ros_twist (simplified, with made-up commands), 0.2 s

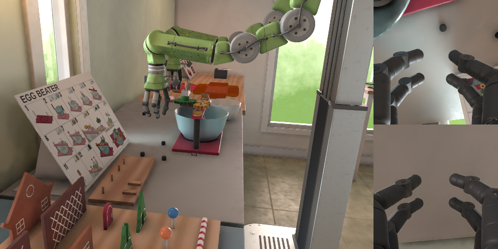R 591 -249 951, 0 0 -100, 12 99 0, 35, tips 18 -26 146, 18 26 147, -18 26 147, -18 -26 147. L 573 170 939, 0 -1 -100, 27 96 -1, 31, tips 18 24 147, 18 -24 146, -18 -24 146, -18 23 146. Base. Camera 289 1304 1269, 14 -94 -31, -99 -16 3

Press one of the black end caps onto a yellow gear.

right_twist: {linear: {x: 0.000, y: 0.000, z: 0.000}, angular: {x: 0.00, y: 0.00, z: 0.00}}
right_gripper: {position: 0.035}
right_thumb: {thumb_x: 0.000, thumb_y: 0.000, thumb_z: 0.000}
right_index: {index_x: 0.000, index_y: 0.000, index_z: 0.000}
right_middle: {middle_x: 0.000, middle_y: 0.000, middle_z: 0.000}
right_ring: {ring_x: 0.000, ring_y: 0.000, ring_z: 0.000}
left_twist: {linear: {x: -0.034, y: 0.064, z: -0.200}, angular: {x: 0.03, y: 0.03, z: 0.05}}
left_gripper: {position: 0.031}
left_thumb: {thumb_x: 0.000, thumb_y: 0.000, thumb_z: 0.000}
left_index: {index_x: 0.000, index_y: 0.000, index_z: 0.000}
left_middle: {middle_x: 0.000, middle_y: 0.000, middle_z: 0.000}
left_ring: {ring_x: 0.000, ring_y: 0.000, ring_z: 0.000}
cmd_vel: {linear: {x: 0.000, y: 0.000}, angular: {z: 0.00}}
